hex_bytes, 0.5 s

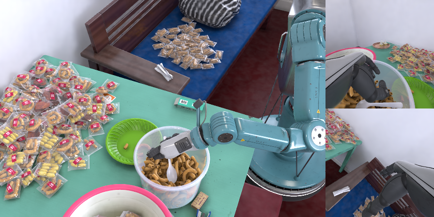R 96 804 1306, 0 100 0, -93 0 38, 96, tips 15 -12 123, 21 106 124, 4 106 125. L -13 934 662, -50 74 45, 72 7 69, 12, tips 17 -28 106, 17 -66 108, 7 -44 74. Camera 1085, 0 75 66, 100 -1 0

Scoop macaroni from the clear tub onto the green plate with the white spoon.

80080080080080080000080080080080080080080080080079A95183958A715B7BE16800800800800800800800800800
